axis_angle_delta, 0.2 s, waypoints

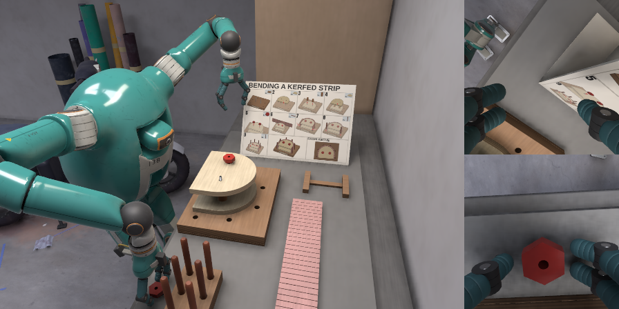R 393 -403 34, 0 0 -100, -17 98 0, 48, tips 0 -33 146, 12 32 146, -12 32 147. L 300 291 225, 0 1 -100, 69 72 0, 62, tips 0 40 146, 12 -39 147, -12 -39 147. Base. Camera 815 -774 739, -38 76 -53, 91 42 -6

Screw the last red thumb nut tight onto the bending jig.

right position: 0.0 0.0 0.0; rotation: -0.22 0.87 -0.44 0.1; gripper: 3.7; thumb: 0.0 0.8 0.0; index: 0.0 -0.7 0.1; middle: 0.0 -0.9 0.0
left position: 0.0 0.0 0.0; gripper: 6.2; thumb: 0.0 0.0 0.0; index: 0.0 0.0 0.0; middle: 0.0 0.0 0.0
